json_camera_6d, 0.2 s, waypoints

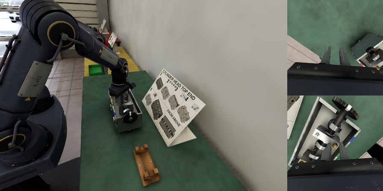R -127 41 729, -5 82 58, -51 48 -72, 21. L -282 -171 946, -5 81 58, 84 34 -42, 23. Base. Camera 629, 5 -81 -58
{"right": {"position": [-0.127, 0.041, 0.729], "rotation": [0.858, 0.329, -0.394, -0.511, 0.476, -0.716], "gripper": 0.021}, "left": {"position": [-0.282, -0.171, 0.946], "rotation": [0.539, -0.467, 0.702, 0.841, 0.345, -0.417], "gripper": 0.023}, "base": [0.000, 0.000, 0.000]}

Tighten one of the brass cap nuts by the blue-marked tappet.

{"right": {"position": [-0.127, 0.041, 0.729], "rotation": [0.995, 0.087, -0.040, -0.083, 0.573, -0.815], "gripper": 0.021}, "left": {"position": [-0.281, -0.171, 0.946], "rotation": [0.539, -0.467, 0.702, 0.841, 0.345, -0.416], "gripper": 0.023}, "base": [0.000, 0.000, 0.000]}
